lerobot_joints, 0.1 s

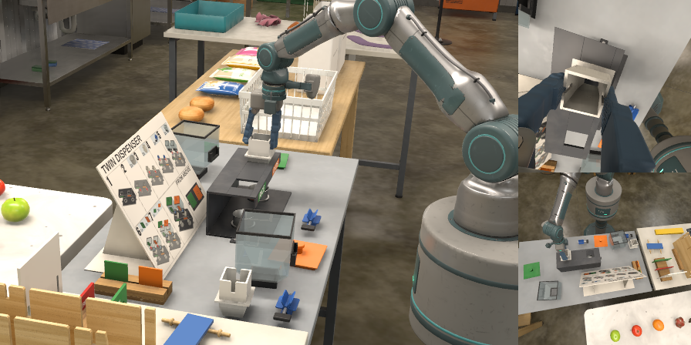R joints 24 50 72 0 57 -124, 649 -280 177, 0 0 -100, -98 -17 0, 59. Torso joints 203. Base. Camera -29 1536 888, 34 -86 -38, -92 -38 4
{"j1.pos": 24.3, "j2.pos": 50.4, "j3.pos": 72.2, "j4.pos": -0.2, "j5.pos": 57.0, "j6.pos": -124.2, "grip.pos": 65, "t1.pos": 203.4, "forward.pos": 0.0, "left.pos": 0.0, "turn_left.pos": 0.0}

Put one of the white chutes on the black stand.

{"j1.pos": 24.3, "j2.pos": 50.8, "j3.pos": 72.4, "j4.pos": -0.2, "j5.pos": 56.4, "j6.pos": -124.2, "grip.pos": 54, "t1.pos": 203.4, "forward.pos": -0.1, "left.pos": 0.1, "turn_left.pos": 0.0}
